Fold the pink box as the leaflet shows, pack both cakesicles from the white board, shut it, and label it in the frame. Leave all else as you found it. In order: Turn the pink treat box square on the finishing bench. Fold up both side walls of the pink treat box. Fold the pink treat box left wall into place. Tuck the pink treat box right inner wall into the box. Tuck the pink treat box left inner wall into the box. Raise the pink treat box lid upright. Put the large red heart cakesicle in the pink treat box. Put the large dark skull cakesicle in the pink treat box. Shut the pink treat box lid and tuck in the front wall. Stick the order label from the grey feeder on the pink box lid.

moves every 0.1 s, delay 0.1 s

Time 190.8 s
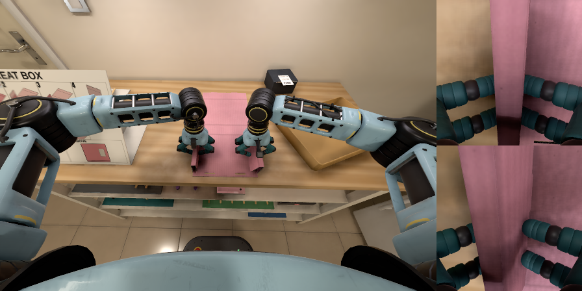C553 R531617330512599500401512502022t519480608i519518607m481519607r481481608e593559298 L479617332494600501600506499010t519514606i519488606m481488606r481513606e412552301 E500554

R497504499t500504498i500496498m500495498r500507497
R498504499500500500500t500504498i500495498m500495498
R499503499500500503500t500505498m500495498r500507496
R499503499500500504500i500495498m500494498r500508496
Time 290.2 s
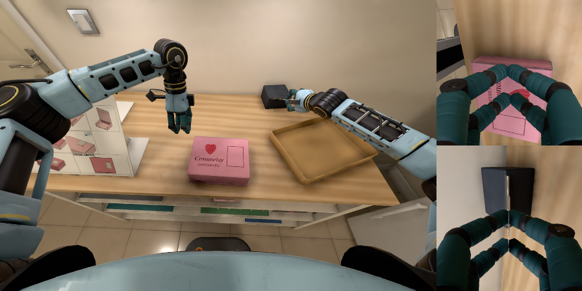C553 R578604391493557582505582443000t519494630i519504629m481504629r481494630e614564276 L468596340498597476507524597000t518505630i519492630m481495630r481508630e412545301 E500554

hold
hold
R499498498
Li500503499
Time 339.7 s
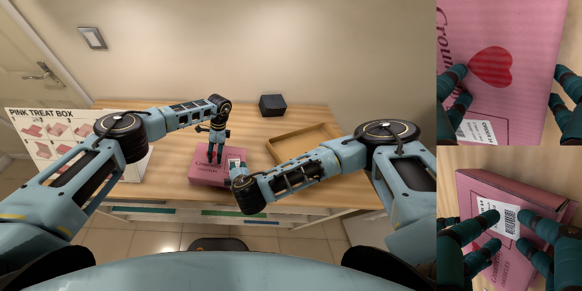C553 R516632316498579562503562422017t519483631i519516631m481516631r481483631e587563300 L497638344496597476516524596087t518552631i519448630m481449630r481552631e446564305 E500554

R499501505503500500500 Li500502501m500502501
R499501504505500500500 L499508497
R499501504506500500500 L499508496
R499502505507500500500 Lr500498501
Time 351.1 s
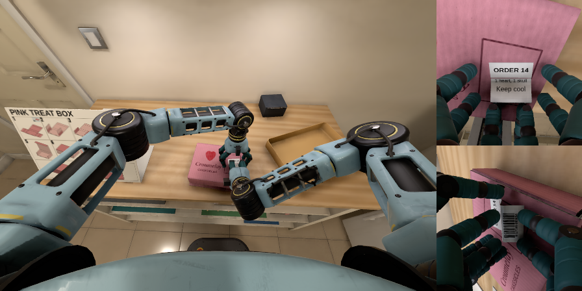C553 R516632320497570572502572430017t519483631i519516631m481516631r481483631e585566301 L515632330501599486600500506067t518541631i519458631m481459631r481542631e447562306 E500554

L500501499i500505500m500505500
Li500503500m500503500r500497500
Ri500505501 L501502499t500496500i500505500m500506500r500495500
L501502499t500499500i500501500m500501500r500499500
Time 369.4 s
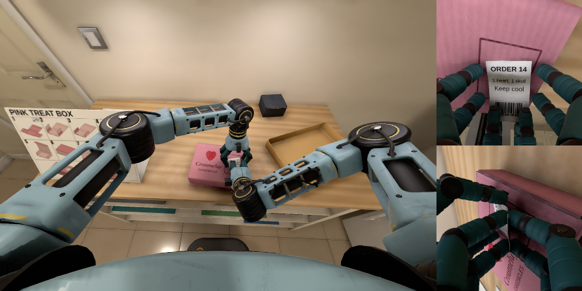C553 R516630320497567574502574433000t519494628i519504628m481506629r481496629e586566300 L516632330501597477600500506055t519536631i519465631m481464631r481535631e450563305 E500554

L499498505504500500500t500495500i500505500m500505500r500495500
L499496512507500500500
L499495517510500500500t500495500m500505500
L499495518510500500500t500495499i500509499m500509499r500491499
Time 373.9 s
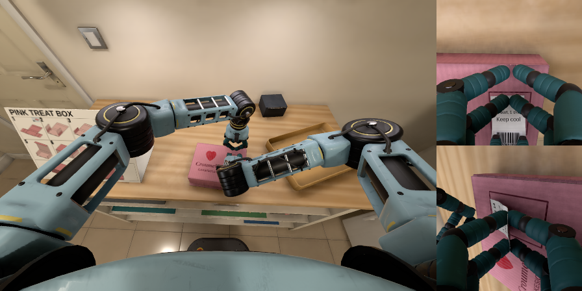C553 R513629324510579561488562422000t519494628i519504628m481506629r481496629e580565302 L516628347501600506599500486004t519512629i519492627m481492628r481508628e451558306 E500554

R499507497 L499501495
R499506497 L499500496502500500500
R500506497
R500505498
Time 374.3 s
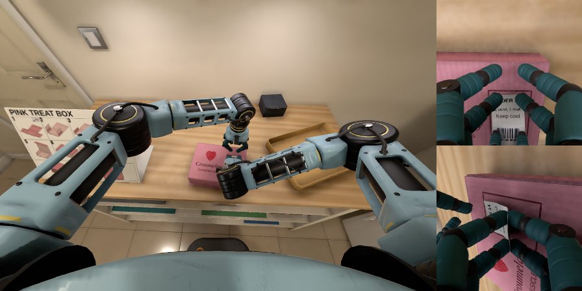C553 R513631323510579561488562422000t519494628i519504628m481506629r481496629e580567302 L516629346501600508599500486017t519517631i519484630m481484631r481516631e449558306 E500554

Rt501515492i499474482m499469476r499530476
hold
hold
R499499499500502500500
R499499499500504500500
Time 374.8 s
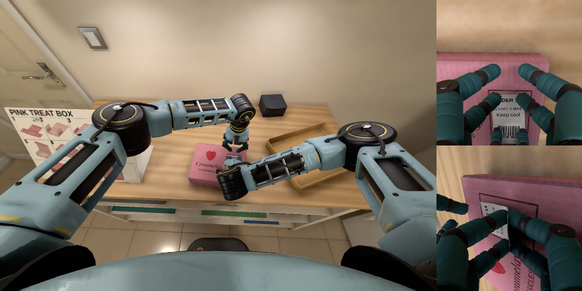C553 R513632323510579561488562422000t519493628i519504628m481506629r481496629e580567302 L516629346501600509599500486018t519517631i519483631m481483631r481516631e449558306 E500554

R499500499500505500500
R499500499500505500500
hold
hold
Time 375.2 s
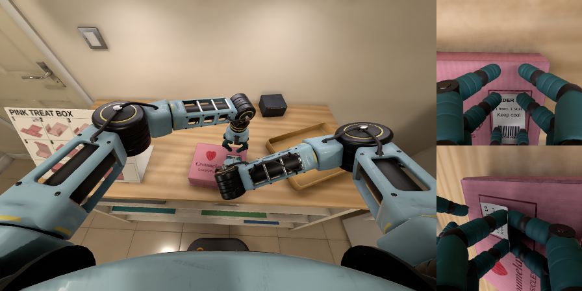C553 R513632323513579560484561423000t519493628i519504628m481505629r481496629e578568302 L516629346501600508599500486018t519517631i519483631m481483631r481516631e449558306 E500554

hold
R501499499 L499502495
L498504491501500499500
R501500499 L498506489
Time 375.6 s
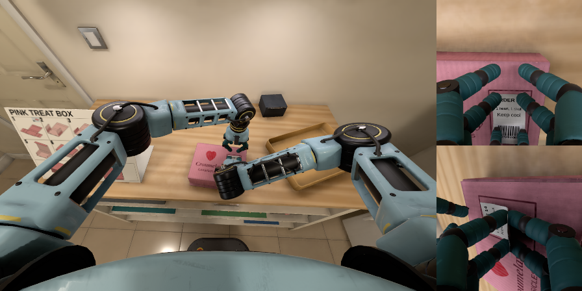C553 R513632323513579560483561423000t519493628i519504628m481505629r481496629e578568302 L516629345501600509599500486018t519517631i519483631m481483631r481516631e449558306 E500554

L498506488502500499500
R500500498 L498507491501500500500
L499508493
R500499499t499515492i499475482m499469475r499531475 L500508496
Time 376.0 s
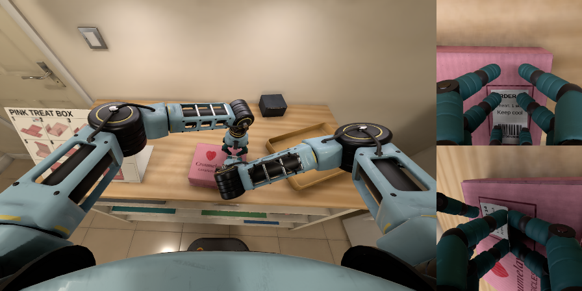C553 R514632323513579560483561423000t519493628i519504628m481505629r481496629e579568302 L516632342502599510599500486018t519517631i519483631m481483631r481516631e447559306 E500554

L500506497
L499504498
L499504499
L499505499r500501501
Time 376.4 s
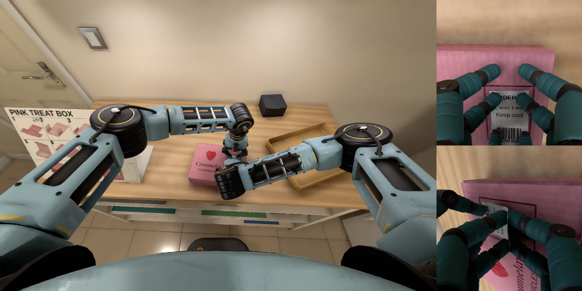C553 R514632323513579560483561423000t519493628i519504628m481506629r481496629e578568302 L516633342502599510599500486018t519517631i519483631m481483631r481516630e447560306 E500554

L499506499
hold
Lr500502502
hold
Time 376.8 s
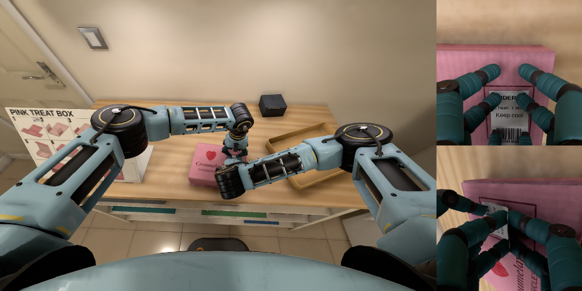C553 R514632324513579560483561423000t519493628i519504628m481505629r481496629e579568302 L516633342502600510599500486018t519517631i519483631m481483631r481516630e447560306 E500554

hold
R500498501t500508496i500486492m500482489r500517489 Lr500503502
R500497502t500499500i500499500m500500501r500501500
R501497503t500498500i500502500m500502500r500498500
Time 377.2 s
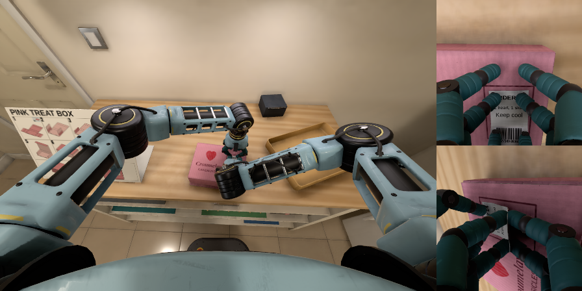C553 R514632324513579560483561423000t519492629i519504629m481506629r481495629e579568302 L516633342502600510599499486018t519517631i519483631m481483631r481515631e447560306 E500554

R501497503i500501500m500501500r500499500 Lm500501501r500504502
R500498500t500498500i500502500m500502500r500498500
R499498497t500500499i500500499m500500499r500500499
R499499493t500498500i500503500m500503500r500497500 Lr500504502
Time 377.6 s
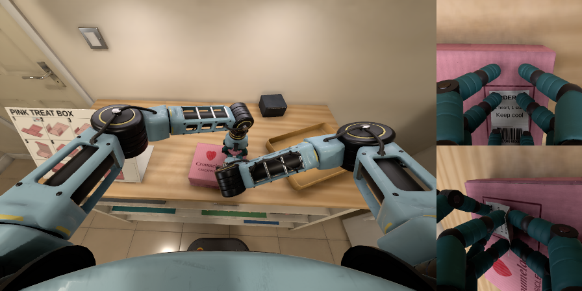C553 R514631324513579560483562423001t519490629i519507629m481508629r481493629e579567302 L516633342502600509599499486018t519517631i519483631m481484631r481516631e447560306 E500554

R498499491i500503500m500504500 Lm500500501
R497498487t500499500m500504500
R495496483t500498501i500504501m500506500r500495501 Lr500504502
R493493478t500496501i500506501m500508500r500494501
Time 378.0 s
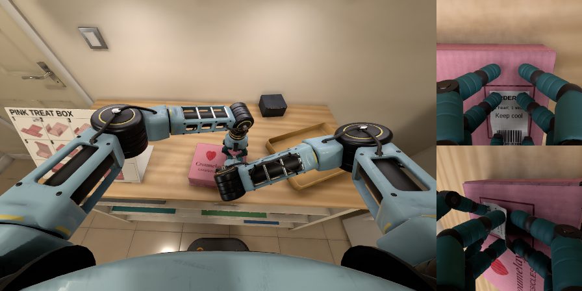C553 R513631320514579560483562423006t519488629i519511629m481512630r481487630e578568302 L516633341501600509599500486018t519517631i519483631m481484631r481516631e447560306 E500554

R495490475498499501500t500492502i500510502m500513501r500490501
R511480476490497502500t500488501i500513501m500518500r500485500 Lm500498502
R531472480481494503500t500492501i500509501r500492500e552472487 Lm500497501
R549466488476493504500t500484501i500517501m500522499r500485501e574463473
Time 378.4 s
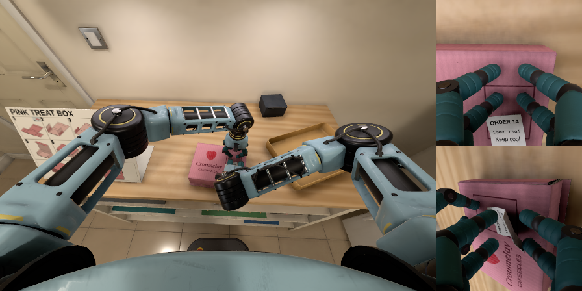C553 R517626313511584553485554417028t519477630i519522631m481528630r481476631e584566301 L516633342502600509599499486018t519517631i519483631m481486631r481517631e448560306 E500554

R558465494475494505500t500486500i500515500m500521498r500487500
R562466502477497505500t500489500i500512500m500518498r500489500 Lm500495501
R564467507479499504500t500496500m500509499r500495500
R564469511482500503500t500493500i500509500m500510499r500492500
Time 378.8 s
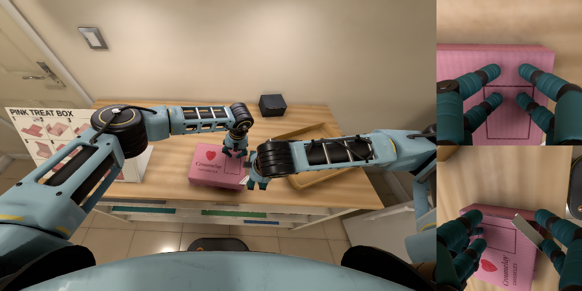C553 R536614312504596529487529405056t519464631i519536631m481548629r481464631e609554286 L516633342502600509599500486018t519517631i519483631m481484631r481516631e447560306 E500554

R563472513484500502500i500507500m500507500
R563474514487500501500t500495500m500503501 Lm500496502r500505502
R558477514489500501500m500499501 Lm500495502
R541484510492501501500m500496502 Lr500506502
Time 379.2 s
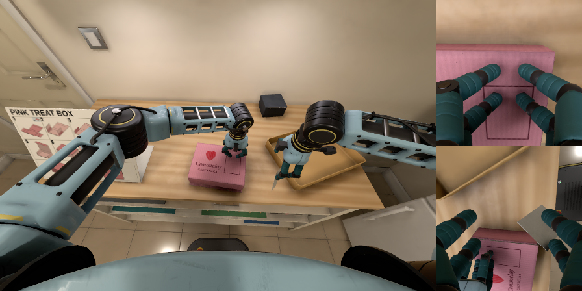C553 R557605317501599512487512402068t519458631i519542631m481553629r481458631e621549269 L516633342502600509599500486018t519517631i519483631m481484631r481516631e447560307 E500554

R522491505m500494502
R507497502m500493502
R501499500500500499500m500493501
Rm500494500 Lm500494502
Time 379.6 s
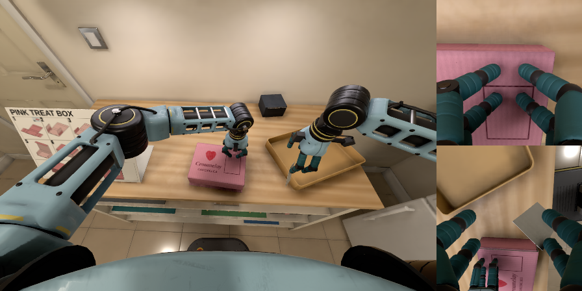C553 R563603318501600509486509401069t519457631i519542631m481545631r481458631e622548266 L516633342502600509599500486018t519517631i519483631m481484631r481516631e447560306 E500554

Rm500495500 Lr500507502
hold
hold
Rm500498500 Lm500493502
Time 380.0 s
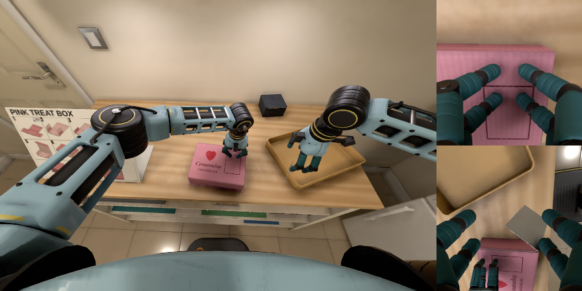C553 R563603318501600509486509401069t519457631i519542631m481542631r481458631e622548266 L516633342502600509599500486018t519517631i519483631m481485631r481516631e447560306 E500554

Rm500499500
hold
Lm500492502r500508502
Rm500501500 L498504500t500503499i500497500m500489502r500511502
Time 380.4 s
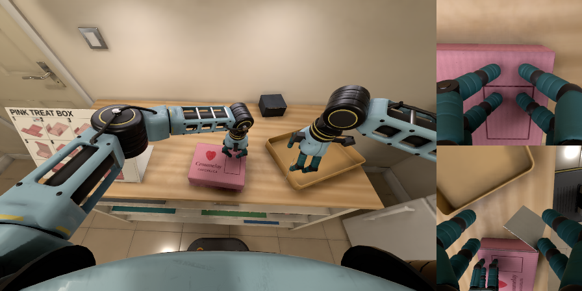C553 R563603318501600509486509401069t519457631i519542631m481541631r481458631e622548266 L516633342502600509599500486018t519517631i519483631m481484631r481516631e447560306 E500554

R499500500500502500500 L497499500t500503499m500488502r500512502
R499500500501504500500 L496492500t500502500m500487502r500513502
R497499500502507501500m500501500 L494486500499498499500
R494499500502510501500 L493481500497496497500t500506500i500494500m500493500r500507500
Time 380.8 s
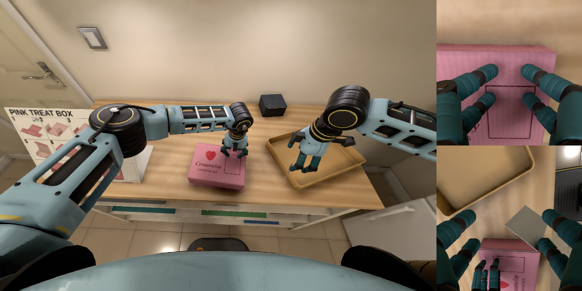C553 R563603318501600510481510402069t519457631i519542631m481542631r481458631e622548265 L515631342502600509599499487024t519520631i519480631m481473632r481528632e445559306 E500554

R490498501503514501500m500501500 L488479501492491493500t500506500m500500499r500500499
R485498503503517502500 L485478502488487490500m500502499r500498499
R480498505504520502500m500501500 L480479504483483487500m500503499r500497499
R476498507505522502500e491498521 L478479504480480486500
